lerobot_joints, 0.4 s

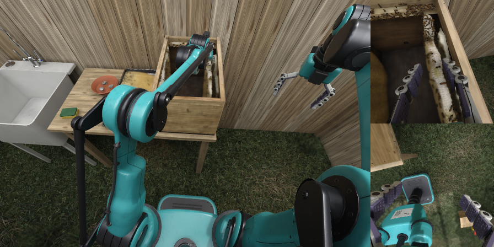R joints 22 5 87 0 90 3, 454 -351 424, 0 0 -100, -42 -91 0, 116. L joints -17 36 105 -1 48 19, 792 -56 322, 64 -19 -74, -5 -98 21, 47. Torso joints 188. Camera 45 3 862, 54 4 -84, 7 -100 0
{"right_j1.pos": 22.3, "right_j2.pos": 4.6, "right_j3.pos": 87.5, "right_j4.pos": 0.1, "right_j5.pos": 90.1, "right_j6.pos": 2.6, "right_grip.pos": 100, "left_j1.pos": -17.2, "left_j2.pos": 35.9, "left_j3.pos": 105.4, "left_j4.pos": -0.6, "left_j5.pos": 47.8, "left_j6.pos": 19.1, "left_grip.pos": 40, "t1.pos": 188.2}

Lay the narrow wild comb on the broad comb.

{"right_j1.pos": 22.3, "right_j2.pos": 4.6, "right_j3.pos": 87.4, "right_j4.pos": 0.1, "right_j5.pos": 90.1, "right_j6.pos": 2.6, "right_grip.pos": 100, "left_j1.pos": -17.3, "left_j2.pos": 37.4, "left_j3.pos": 109.5, "left_j4.pos": -0.6, "left_j5.pos": 47.8, "left_j6.pos": 19.1, "left_grip.pos": 40, "t1.pos": 188.2}
